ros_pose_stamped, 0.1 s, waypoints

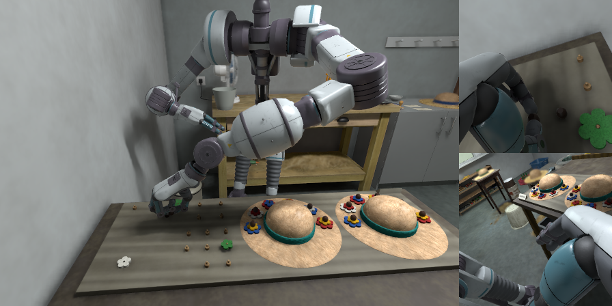R 223 -175 202, -69 37 -62, 51 86 -4, 119, tips 21 -14 152, 30 130 154, 6 130 155. L 674 -129 53, -7 -12 -99, -67 74 -4, 2, tips 24 -41 133, 27 -72 135, 9 -54 84. Base. Camera 1189 247 541, -86 -30 -41, -32 95 -1
right_pose: {position: {x: 0.2225, y: -0.1755, z: 0.2018}, orientation: {x: -0.246, y: -0.866, z: -0.096, w: 0.426}}
right_gripper: {position: 0.1190}
right_thumb: {thumb_x: 0.0213, thumb_y: -0.0136, thumb_z: 0.1519}
right_index: {index_x: 0.0299, index_y: 0.1296, index_z: 0.1536}
right_middle: {middle_x: 0.0058, middle_y: 0.1303, middle_z: 0.1545}
left_pose: {position: {x: 0.6744, y: -0.1289, z: 0.0533}, orientation: {x: 0.355, y: -0.932, z: 0.042, w: 0.052}}
left_gripper: {position: 0.0015}
left_thumb: {thumb_x: 0.0240, thumb_y: -0.0412, thumb_z: 0.1329}
left_index: {index_x: 0.0269, index_y: -0.0721, index_z: 0.1355}
left_middle: {middle_x: 0.0089, middle_y: -0.0542, middle_z: 0.0840}
base: {forward: 0.0000, left: 0.0000, turn_left: 0.000}

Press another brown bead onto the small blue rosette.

right_pose: {position: {x: 0.2229, y: -0.1750, z: 0.2017}, orientation: {x: -0.246, y: -0.866, z: -0.095, w: 0.425}}
right_thumb: {thumb_x: 0.0212, thumb_y: -0.0135, thumb_z: 0.1519}
left_pose: {position: {x: 0.6350, y: -0.0634, z: 0.0563}, orientation: {x: 0.357, y: -0.932, z: 0.042, w: 0.055}}
left_gripper: {position: 0.0000}
left_thumb: {thumb_x: 0.0254, thumb_y: -0.0540, thumb_z: 0.1273}
left_index: {index_x: 0.0289, index_y: -0.0594, index_z: 0.1287}
left_middle: {middle_x: 0.0089, middle_y: -0.0542, middle_z: 0.0800}
base: {forward: 0.0005, left: 0.0001, turn_left: 0.000}
